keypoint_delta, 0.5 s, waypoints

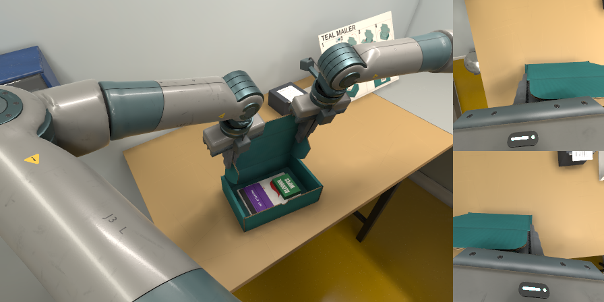R 180 515 557, -11 96 27, 96 3 29, 3. L -24 515 473, -11 96 27, 88 -3 47, 3. Base. Camera 692, -4 71 71, 100 6 0

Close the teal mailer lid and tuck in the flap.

R529554431464454573472457576 L529553429474455579466458576 B500500500
